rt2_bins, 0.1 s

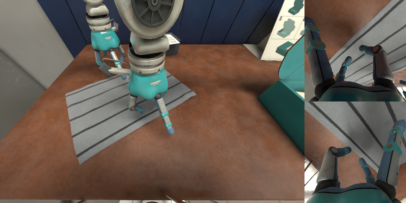R 316 9 57, 1 0 -100, 56 -83 0, 30, tips 0 -22 123, 94 0 111, 0 22 123, -90 0 114. L 503 149 57, -1 0 -100, 57 -82 0, 30, tips 0 22 123, 96 0 109, 0 -22 123, -96 0 109. Base. Head 0 52. Camera 152 0 286, 62 0 -79, 0 -100 0

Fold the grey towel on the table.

0 129 129 122 128 128 128 194 128 128 128 128 128 128 128 128 128 128 128 128 128 127 122 128 128 128 194 128 128 128 128 128 128 128 128 128 128 128 128 128 128 128 128 128
